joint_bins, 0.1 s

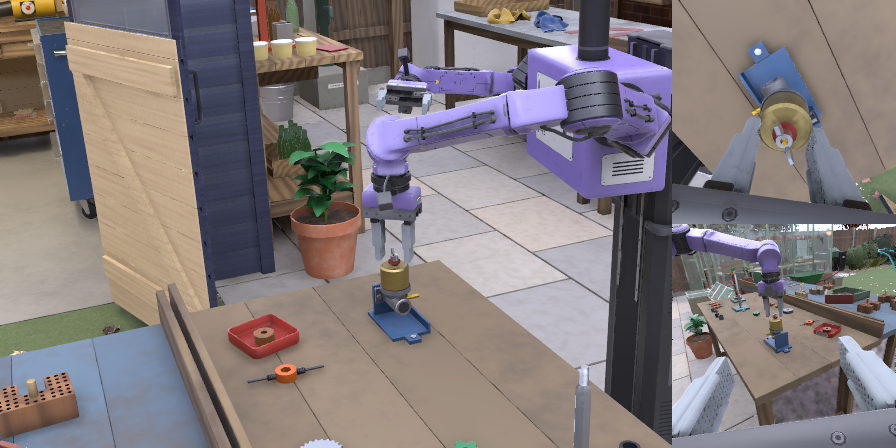R joints 131 116 52 128 -8 -65 117, 397 -253 1060, 33 94 -7, 94 -33 11, 94. L joints 125 47 48 94 87 89 70, 537 276 924, 0 0 -100, 87 -49 0, 42. Torso joints 689. Camera 822 1690 1543, -12 -93 -36, -99 15 -6

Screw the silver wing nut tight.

128 128 128 128 128 128 128 255 128 128 128 128 128 128 128 26 128
